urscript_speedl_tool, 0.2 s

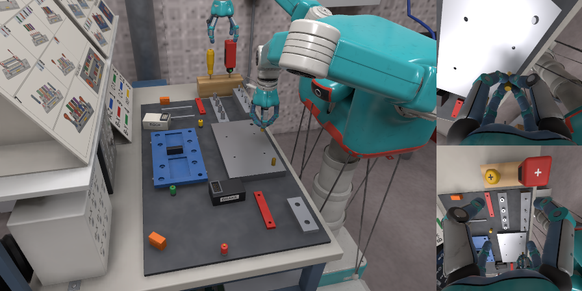R 17 366 1171, 0 100 0, 80 0 -61, 100, tips 0 -57 123, 57 0 123, 0 57 123, -57 0 123. L 146 537 842, 0 100 -1, 6 1 100, 5, tips 0 8 122, 10 0 122, 0 -11 122, -9 0 121. Base. Camera 636, 0 60 80, 100 -1 0

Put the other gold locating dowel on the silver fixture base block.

speedl(in_tool([0.000, 0.000, 0.000, 0.00, 0.00, 0.00]), a=5) # right
rq_move(52) # right
set_thumb([0.000, 0.000, 0.000]) # right
set_index([0.000, 0.000, 0.000]) # right
set_middle([0.000, 0.000, 0.000]) # right
set_ring([0.000, 0.000, 0.000]) # right
speedl(in_tool([0.065, 0.209, 0.017, 0.00, 0.00, 0.00]), a=5) # left
rq_move(255) # left
set_thumb([0.000, 0.000, 0.000]) # left
set_index([0.000, 0.000, 0.000]) # left
set_middle([0.000, 0.000, 0.000]) # left
set_ring([0.000, 0.000, 0.000]) # left
set_base([0.000, 0.000, 0.00])
